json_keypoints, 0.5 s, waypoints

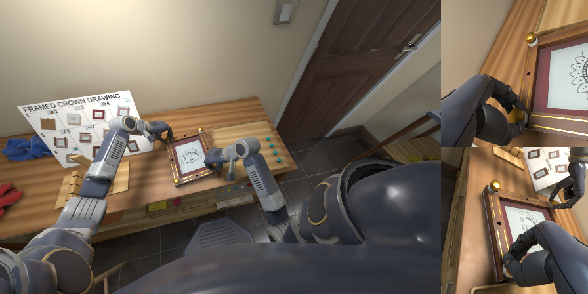R 379 -52 852, 0 0 -100, 50 87 1, 0, tips 27 49 118, 23 54 124, 7 60 124, -10 43 56, -22 42 51. L 594 155 852, 1 -1 -100, -67 74 -1, 15, tips 14 -32 124, 24 -61 125, 5 -63 125, -10 -43 56, -22 -42 51. Base. Head -13 57. Camera 100 -14 1467, 53 -12 -84, -22 -97 0
{"right": {"points": [378.2, -52.1, 971.8, 373.8, -60.3, 851.8, 383.7, -42.9, 851.9], "thumb": [26.8, 49.0, 118.2], "index": [22.8, 54.5, 123.9], "middle": [6.6, 59.5, 123.9], "ring": [-10.0, 43.2, 55.9], "little": [-21.7, 41.6, 51.1]}, "left": {"points": [593.7, 156.2, 972.3, 582.6, 168.3, 852.2, 606.0, 142.6, 852.5], "thumb": [13.6, -32.1, 124.3], "index": [24.4, -60.9, 125.1], "middle": [5.0, -62.9, 124.5], "ring": [-10.5, -42.8, 55.8], "little": [-22.0, -42.1, 50.8]}, "base": [0.0, 0.0, 0.000], "head": [-0.227, 1.000]}

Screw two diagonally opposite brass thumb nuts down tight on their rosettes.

{"right": {"points": [379.0, -55.6, 991.9, 372.7, -67.8, 871.9, 385.8, -43.1, 872.0], "thumb": [15.9, 31.1, 123.3], "index": [23.2, 64.6, 125.4], "middle": [6.0, 66.0, 124.6], "ring": [-10.0, 41.2, 61.9], "little": [-21.6, 40.6, 54.1]}, "left": {"points": [595.1, 157.1, 969.6, 588.9, 164.2, 849.6, 602.3, 149.4, 849.7], "thumb": [11.4, -61.7, 112.1], "index": [21.7, -46.8, 120.3], "middle": [5.4, -49.1, 118.4], "ring": [-10.2, -42.5, 56.2], "little": [-21.5, -42.1, 50.6]}, "base": [0.0, -0.1, 0.000], "head": [-0.225, 0.999]}
